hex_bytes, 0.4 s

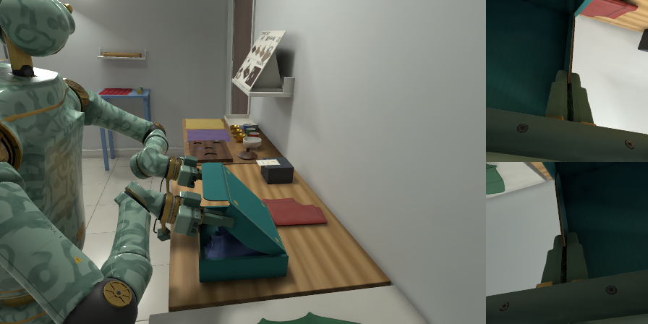R -18 404 640, 95 28 16, -16 -1 99, 3. L -57 402 869, 94 27 20, -21 1 98, 3. Base. Camera 572, 2 37 93, 100 -4 0

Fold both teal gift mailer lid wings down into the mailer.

8917FE7D07E872F807F8588B7FD7D280673E7EDF8D800800800
